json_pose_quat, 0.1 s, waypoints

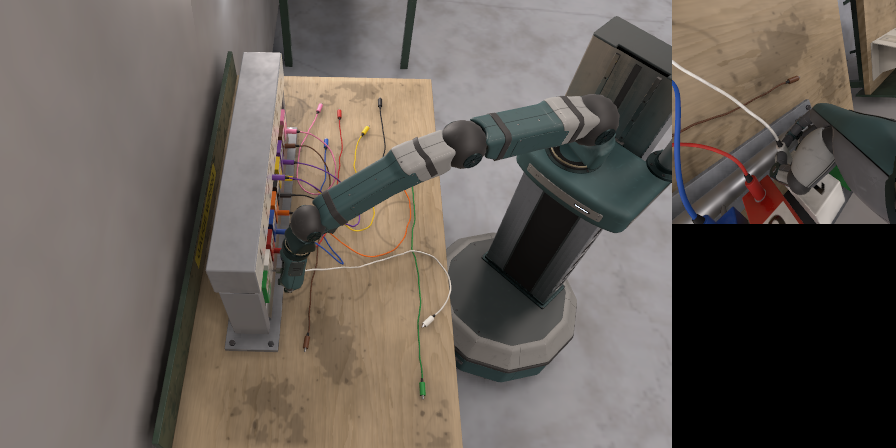R 741 -295 107, -1 -64 -77, 56 64 -53, 3, tips 17 34 106, 18 58 108, 6 45 62. Base. Camera 1082 281 1340, -36 -40 -84, -74 67 0
{"arm": {"position": [0.741, -0.295, 0.107], "rotation": [0.097, 0.275, 0.899, -0.326], "gripper": 0.003, "thumb": [0.017, 0.034, 0.106], "index": [0.018, 0.058, 0.108], "middle": [0.006, 0.045, 0.062]}, "base": [0.000, 0.000, 0.000]}

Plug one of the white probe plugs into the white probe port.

{"arm": {"position": [0.744, -0.297, 0.108], "rotation": [0.101, 0.274, 0.900, -0.325], "gripper": 0.000, "thumb": [0.017, 0.039, 0.104], "index": [0.019, 0.051, 0.104], "middle": [0.007, 0.045, 0.063]}, "base": [-0.001, 0.000, 0.000]}
